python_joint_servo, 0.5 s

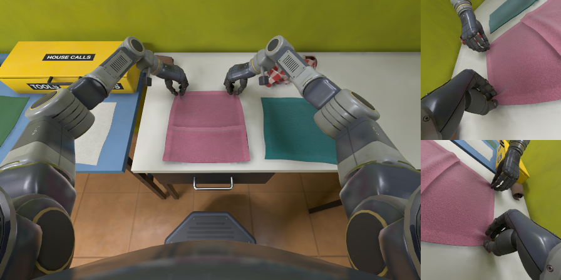R joints 15 66 -69 28 100 -65 -77, 641 -98 797, 1 3 -100, 24 97 4, 10, tips 15 33 125, 21 58 126, 4 57 125, -12 56 122, -28 58 109. L joints 19 68 -76 29 107 -65 -79, 637 128 797, 1 -4 -100, -24 97 -4, 6, tips 15 -34 125, 21 -56 126, 4 -56 126, -12 -56 122, -28 -58 109. Torso joints 558. Base. Head 0 62. Camera 96 0 1400, 47 0 -88, 0 -100 0
right.servo_j([0.255, 1.160, -1.210, 0.486, 1.744, -1.130, -1.345])
right.gripper.move(0.010)
right.move_thumb(0.015, 0.033, 0.125)
right.move_index(0.021, 0.058, 0.126)
right.move_middle(0.004, 0.057, 0.125)
right.move_ring(-0.012, 0.056, 0.122)
right.move_little(-0.028, 0.058, 0.109)
left.servo_j([0.331, 1.183, -1.331, 0.507, 1.864, -1.132, -1.386])
left.gripper.move(0.006)
left.move_thumb(0.015, -0.034, 0.125)
left.move_index(0.021, -0.056, 0.126)
left.move_middle(0.004, -0.056, 0.126)
left.move_ring(-0.012, -0.056, 0.122)
left.move_little(-0.028, -0.058, 0.109)
torso.move(0.558)
base.move(0.000, 0.000, 0.000)
head.move(-0.001, 1.083)

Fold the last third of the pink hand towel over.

right.servo_j([0.238, 1.158, -1.206, 0.461, 1.749, -1.126, -1.357])
right.gripper.move(0.000)
right.move_thumb(0.015, 0.037, 0.124)
right.move_index(0.021, 0.047, 0.125)
right.move_middle(0.004, 0.048, 0.125)
right.move_ring(-0.012, 0.048, 0.122)
right.move_little(-0.028, 0.049, 0.109)
left.servo_j([0.315, 1.180, -1.327, 0.484, 1.866, -1.131, -1.394])
left.gripper.move(0.000)
left.move_thumb(0.016, -0.048, 0.121)
left.move_index(0.021, -0.046, 0.124)
left.move_middle(0.004, -0.049, 0.125)
left.move_ring(-0.013, -0.047, 0.122)
left.move_little(-0.028, -0.050, 0.109)
head.move(-0.001, 1.081)
